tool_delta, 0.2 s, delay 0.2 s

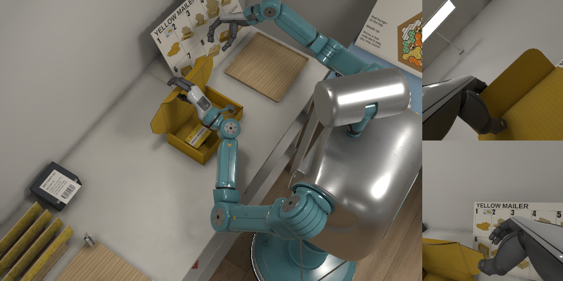R 41 1328 1090, -43 71 -55, -73 8 68, 47, tips 15 16 124, 21 78 125, 4 78 125. L -98 1319 892, -78 33 54, 28 94 -18, 47, tips 15 -16 125, 22 -78 125, 4 -78 125. Base. Camera 2365, 1 88 47, 100 -1 0

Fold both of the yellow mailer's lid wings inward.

R500500500500500500499t500500500i500500500m500500500 L447483476471507493515t500509500i500492500m500491500 B500500500
